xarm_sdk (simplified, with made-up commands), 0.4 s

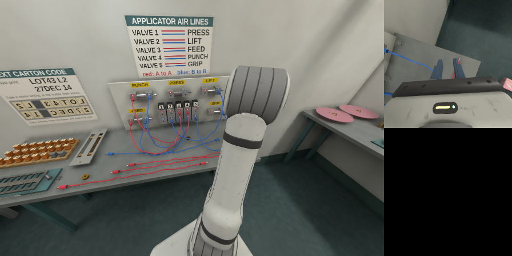R 379 -475 163, 8 -48 -87, -99 -11 -3, 26. Base. Head -29 37. Camera -1 108 601, 70 -39 -60, -49 -87 0
arm.set_servo_cartesian([378.9, -475.2, 162.7, -177.7, -29.1, -85.0])
arm.set_gripper_position(197)
base.move(0.0, 0.0, 0.0)
head.move(-29.1, 37.0)

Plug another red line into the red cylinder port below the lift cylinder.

arm.set_servo_cartesian([349.0, -472.8, 110.3, -180.0, -29.1, -100.3])
base.move(-0.1, 0.0, 0.0)
